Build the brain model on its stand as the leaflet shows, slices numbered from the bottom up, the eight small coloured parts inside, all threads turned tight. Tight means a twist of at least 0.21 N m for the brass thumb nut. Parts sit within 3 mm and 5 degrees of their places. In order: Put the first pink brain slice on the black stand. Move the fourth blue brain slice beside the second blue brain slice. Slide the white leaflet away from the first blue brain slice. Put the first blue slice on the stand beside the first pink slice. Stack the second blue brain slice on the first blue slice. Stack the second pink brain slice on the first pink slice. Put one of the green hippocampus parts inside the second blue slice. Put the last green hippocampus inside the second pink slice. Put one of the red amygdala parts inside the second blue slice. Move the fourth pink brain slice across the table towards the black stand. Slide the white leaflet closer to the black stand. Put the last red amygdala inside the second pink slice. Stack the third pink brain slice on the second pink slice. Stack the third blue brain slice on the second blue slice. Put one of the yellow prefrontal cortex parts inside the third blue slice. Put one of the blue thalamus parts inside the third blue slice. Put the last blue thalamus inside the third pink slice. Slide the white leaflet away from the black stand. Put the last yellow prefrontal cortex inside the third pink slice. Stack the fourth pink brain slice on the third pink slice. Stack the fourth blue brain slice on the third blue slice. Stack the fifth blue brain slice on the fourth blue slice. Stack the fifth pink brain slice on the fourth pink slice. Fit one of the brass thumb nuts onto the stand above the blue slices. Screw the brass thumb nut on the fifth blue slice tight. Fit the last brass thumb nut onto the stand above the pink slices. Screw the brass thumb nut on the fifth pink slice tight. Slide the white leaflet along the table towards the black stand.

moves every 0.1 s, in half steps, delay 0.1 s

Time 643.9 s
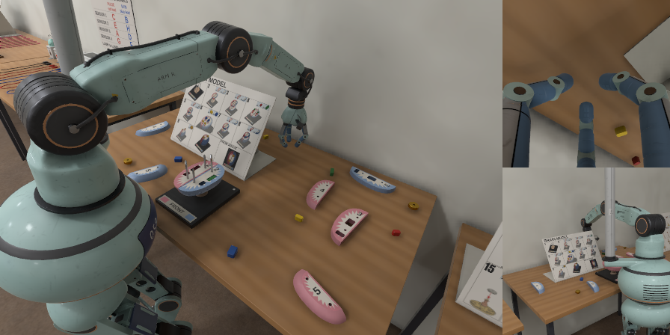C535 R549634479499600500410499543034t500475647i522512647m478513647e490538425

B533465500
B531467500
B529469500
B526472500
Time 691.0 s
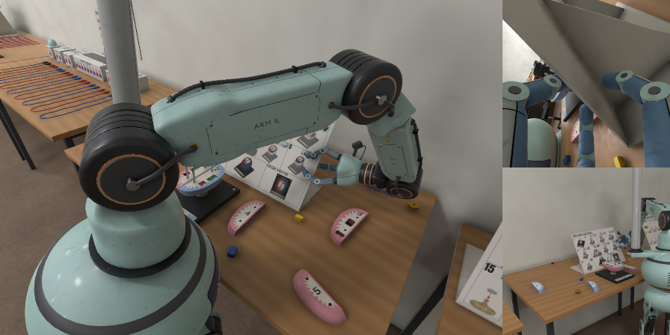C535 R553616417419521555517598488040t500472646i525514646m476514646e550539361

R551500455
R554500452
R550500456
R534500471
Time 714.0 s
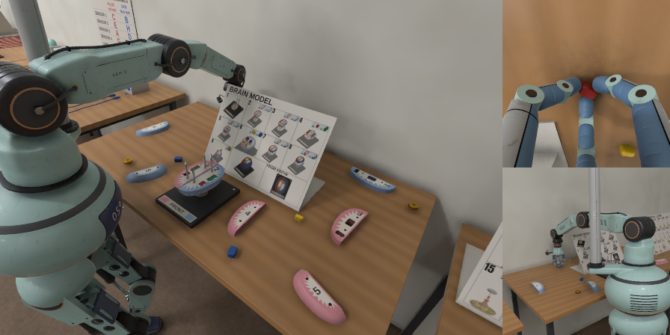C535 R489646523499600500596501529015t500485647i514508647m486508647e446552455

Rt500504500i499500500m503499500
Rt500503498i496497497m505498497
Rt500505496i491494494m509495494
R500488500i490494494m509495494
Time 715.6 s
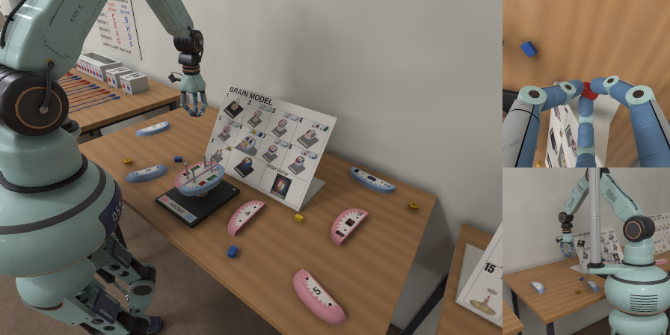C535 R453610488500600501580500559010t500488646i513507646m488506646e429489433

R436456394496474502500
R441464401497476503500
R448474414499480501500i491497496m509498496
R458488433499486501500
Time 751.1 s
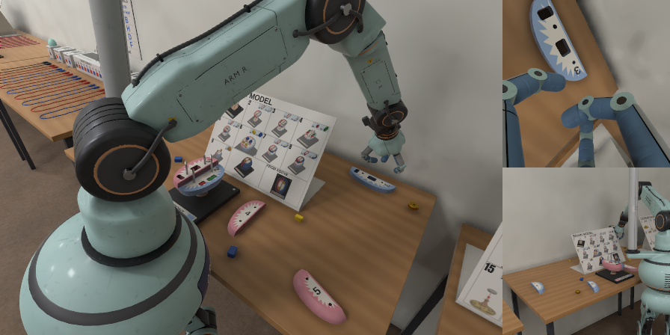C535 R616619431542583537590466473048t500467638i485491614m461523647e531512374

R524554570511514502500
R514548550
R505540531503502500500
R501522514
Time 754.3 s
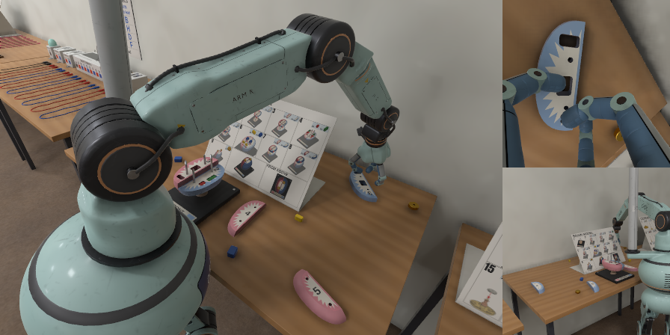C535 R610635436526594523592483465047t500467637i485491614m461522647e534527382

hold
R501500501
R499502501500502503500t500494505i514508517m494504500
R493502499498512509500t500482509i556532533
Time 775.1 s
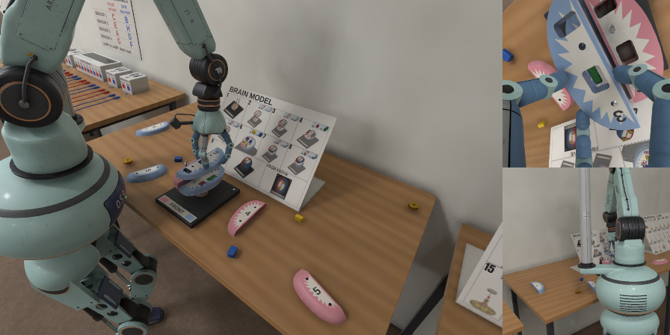C535 R477613413497598482518518597057t500469644i537519646m466514646e439475405

R500510503492500500500
R500510503494500500500
R499508501497500500500
R500508500
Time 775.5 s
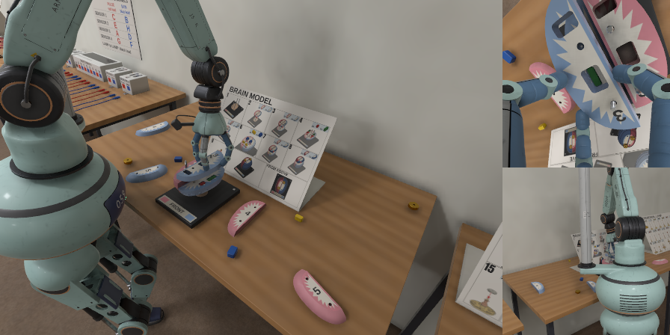C535 R477615414497597478518523596057t500469644i537518646m466514646e441477408

R500508500
hold
R500502500
hold
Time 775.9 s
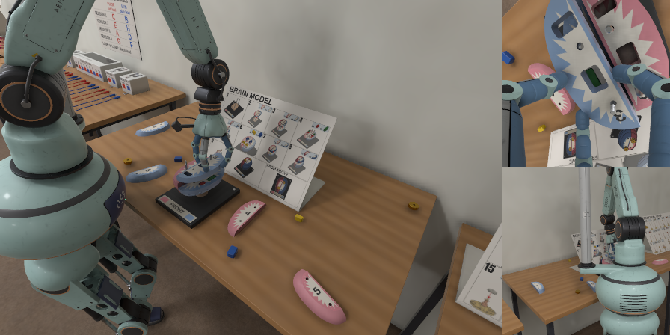C535 R477616414497597477518523596057t500469644i537518646m466514646e442478408

hold
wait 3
R500516500
R500528500
R500522500
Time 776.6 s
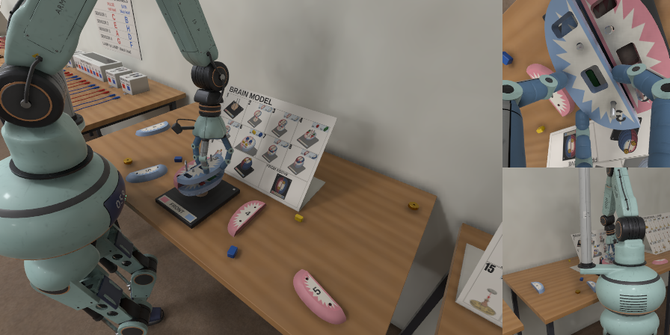C535 R477618414497597477518523596056t500469644i537518646m465514646e443479409

hold
hold
hold
hold
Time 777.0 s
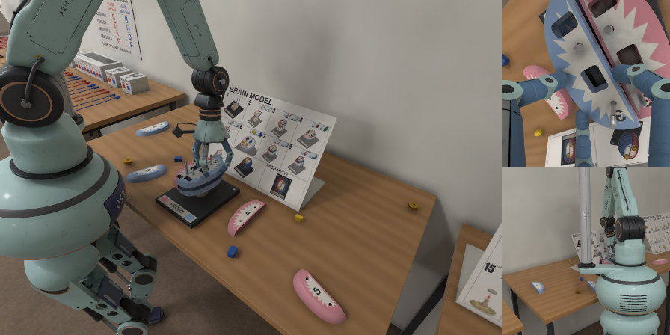C535 R477620414497597477518523596056t500469644i537518646m465514646e445481410

hold
Rm511498497
Rt500496501i491498499m506500499
Rt500486502i501504500m496506501
Rt500480502i508508500m489510501
Rt500483501i510508500m488511500
R500494500i510507500m491509500
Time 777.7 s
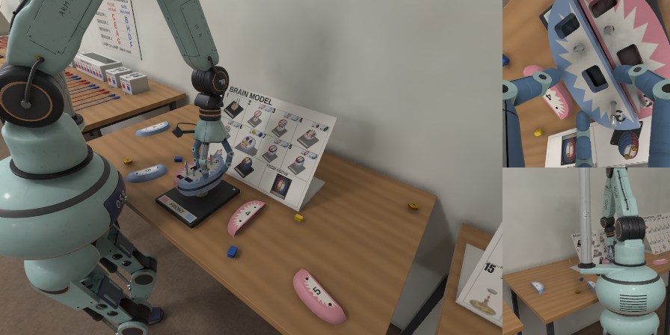C535 R477620413497597477518523596075t500453646i539522646m459520647e445481410

R500472500m497505500
R500448500i502501500
R499432499i499500500
R500428500i499499500
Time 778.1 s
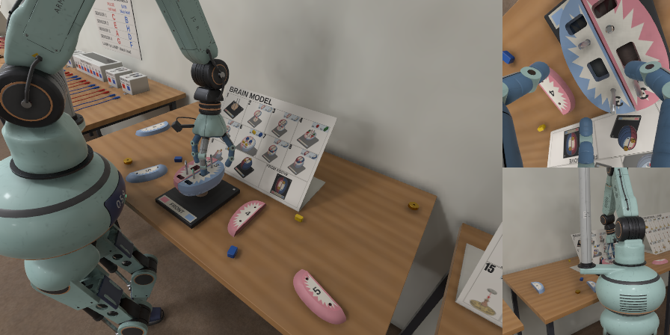C535 R477614414497597478518523596091t500447646i547527646m454527647e441477408

R500454500
R500486500
R501500499499502501500
hold
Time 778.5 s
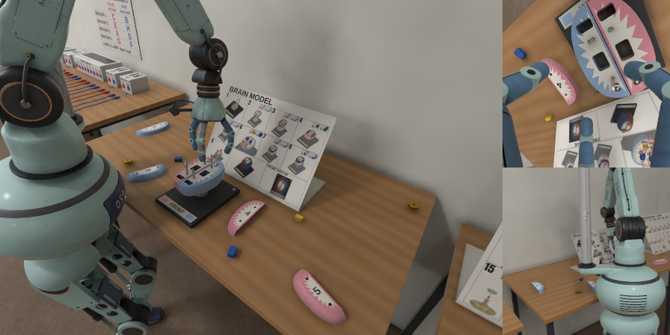C535 R477604414497597478518523596090t500447646i546527646m454527647e434473405

R500500500500500500500
R501498501t500506500i494497500m505497500
R511490499503508497500t500512500i489494500m510494500
R520482496505520494500t500512500i489494500m510494500
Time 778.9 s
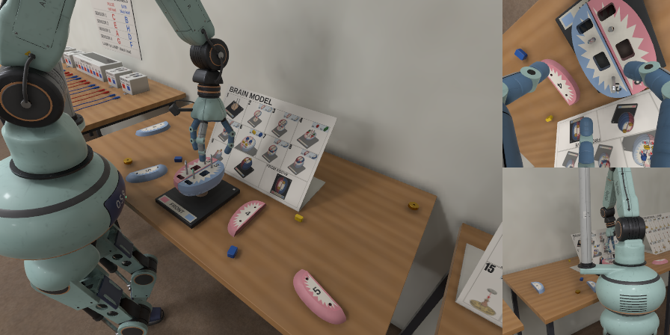C535 R477604413496597477518523596088t500448646i545526646m455526647e434473405

R531484493511536488500t500512500i490494500m510494500
R541492491515554484500t500511500i490494500m510494500
R548500489517568481500t500512500i490494500m510494500
R550504489522574482500t500511500i490494500m511494500
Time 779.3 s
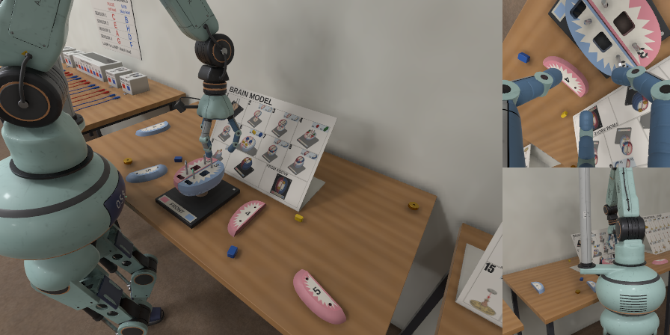C535 R485601412500599487550511586055t500466646i531518646m468518647e433472400

R550508489525576484500t500502500i498499500m503498500
R549508490526578486500t500505499i493496498m508496498
R548510489526578489500t500501500i499499500m502499500
R548510489529578491500t500506499i493496498m507496498
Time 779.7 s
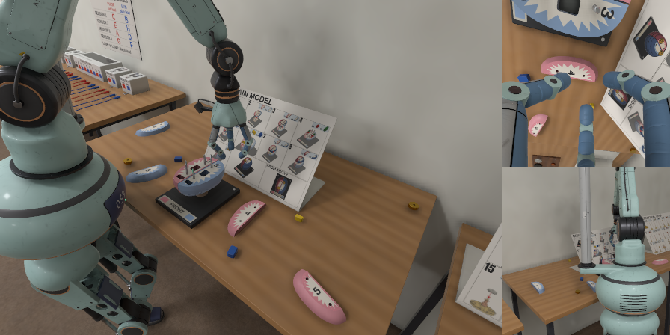C535 R496603411508600502590492544038t500473646i524514646m477514646e438473396

R548512489531576495500t500501501i499499501m501499501
R546510490534576498500t500502499i497498499m503498499
R546512490534576501500t500499501i502501501m498501501
R548512489536574505500i501501501
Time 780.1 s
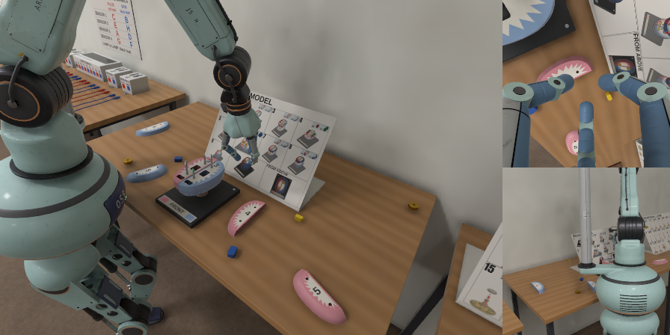C535 R506605409516597519598487484031t500476646i521512646m480512646e443477392

R546514490539574508500i501501501
R546514490539574511500
R548514489539572513500
R546514490540568515500
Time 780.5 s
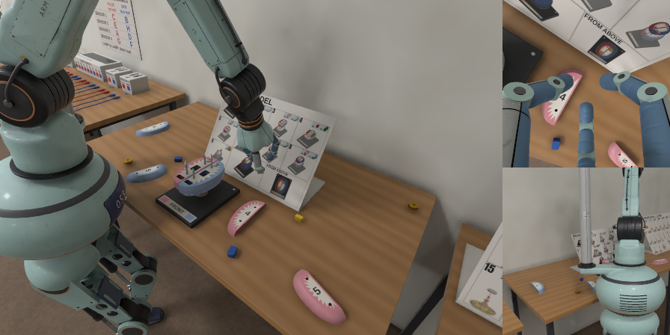C535 R515608408523592532578503438034t500475647i522513646m478513646e449481388

R548516492543568517500
R549518490545566522500
R548520489545564524500
R548520489545562527500
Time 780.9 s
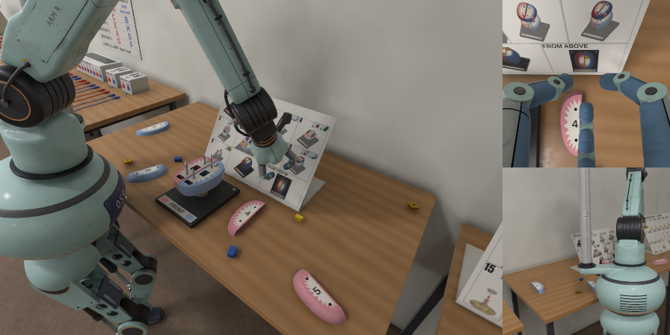C535 R526611406530583546535535413034t500475647i522513646m478513646e457488383

R549522490547558529500
R546524490545554527500
R543526491540546525500
R536526492534536522500
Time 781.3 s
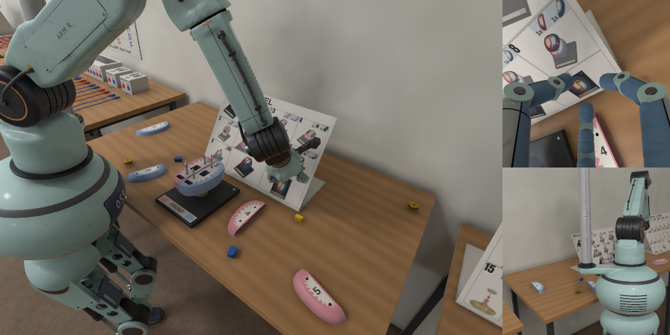C535 R537616404536573558487566426034t500475647i522513646m478513646e466498377

R527528494524524516500
R518528498512512508500
R510520498504506504500
hold
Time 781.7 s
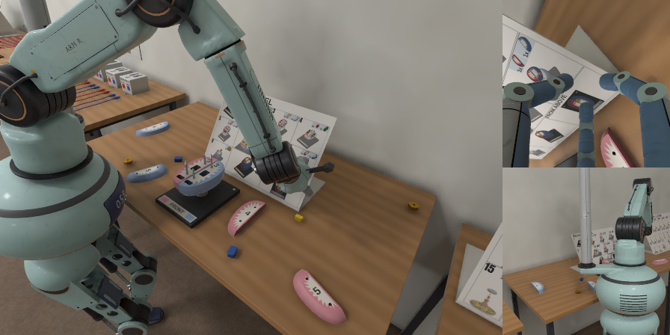C535 R544622403539567564464575444034t500475647i522513646m478513646e472508374

hold
hold
B496498500
B486492500
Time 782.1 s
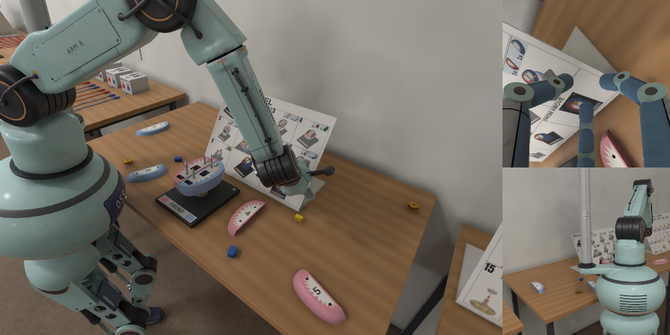C535 R544622403539567564464575444034t500475647i522513646m478513646e472508374

B472485500
B461479500
B457477500
B462480500
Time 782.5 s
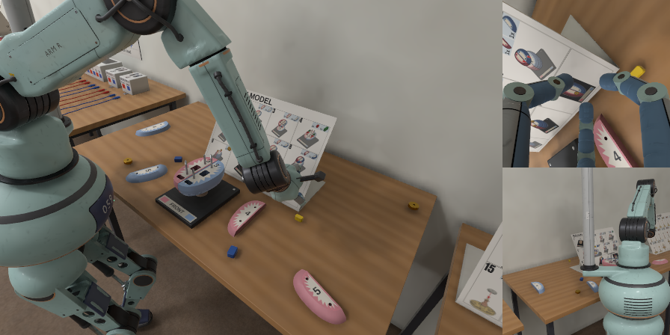C535 R532623394539567564464575444034t500475647i522513646m478513646e458508363

B474487500
B489494500
hold
hold
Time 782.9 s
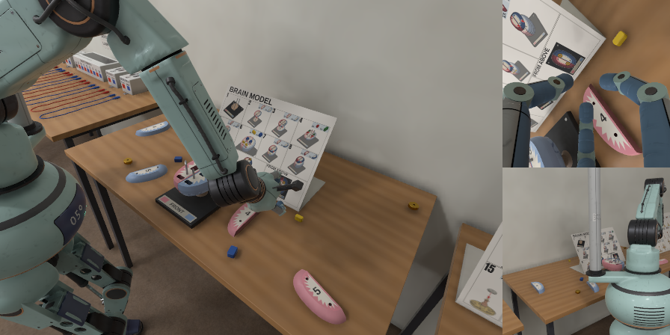C535 R523622388539566564464575444034t500475647i522513646m478513646e451508359

hold
hold
hold
hold
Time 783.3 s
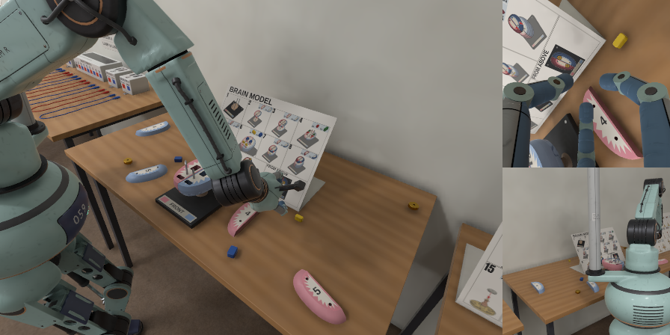C535 R524622388539567564464575444034t500475647i522513646m478513646e452508359

hold
R518516498
R538532494
R558548490
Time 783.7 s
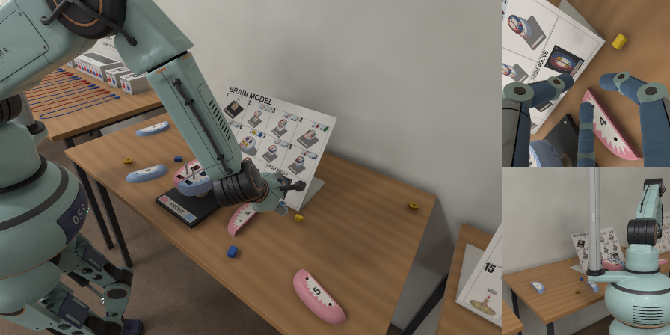C535 R526625388539567564464575444034t500475647i522513646m478513646e454513359

R566554489
R556548491
R541534493
R522518496
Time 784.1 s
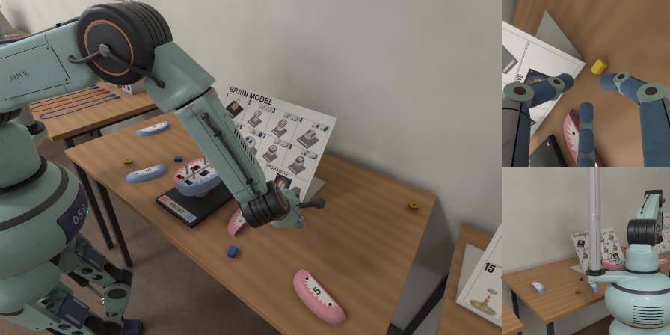C535 R539635386538567564464574444034t500475647i522513646m478513646e460528357

hold
hold
hold
R508508515500502500500
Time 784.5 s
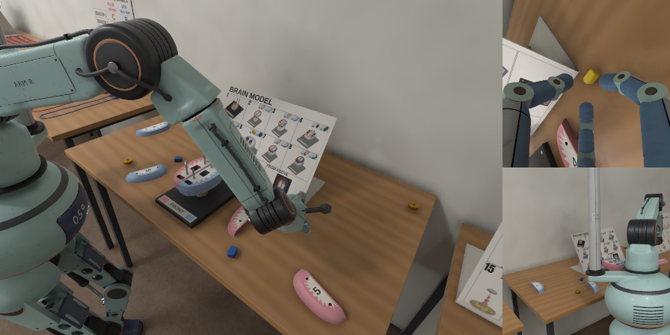C535 R540637386539567564464575444034t500475647i522513646m478513646e460529357

R516516530500506500500
R519520541500508500500
R519522539499508499500
R513526525
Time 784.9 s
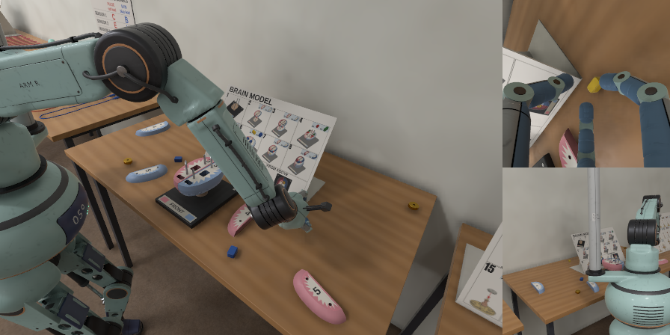C535 R543639391541567562462575445034t500475647i522513646m478513646e462531361

R505528507
R500520500
hold
hold
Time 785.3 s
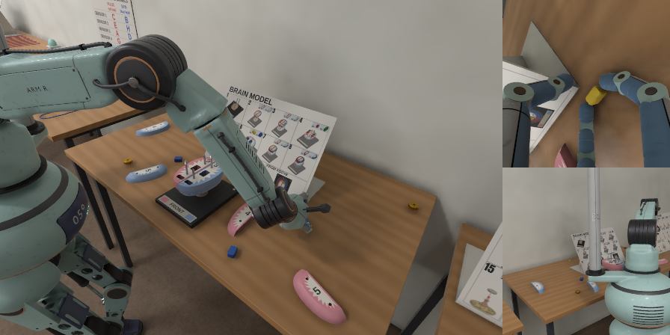C535 R545644394542567561461574446034t500475647i522513646m478513646e463536363

Ri497498501m503498501
hold
Ri496498500m503498500
Ri496498499m504498499
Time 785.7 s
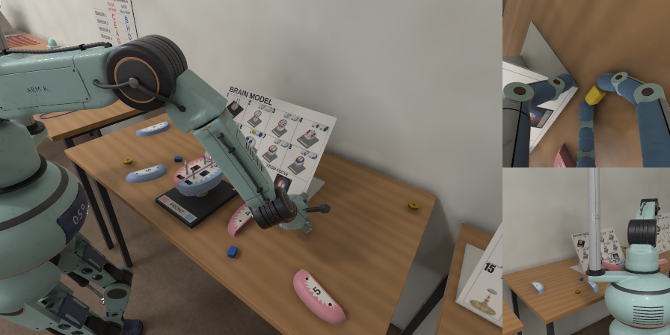C535 R545645394542567561461574446031t500475647i520511647m480512647e463536363

hold
Ri496498499m505497499
Ri495498499
Ri494498499m505498499
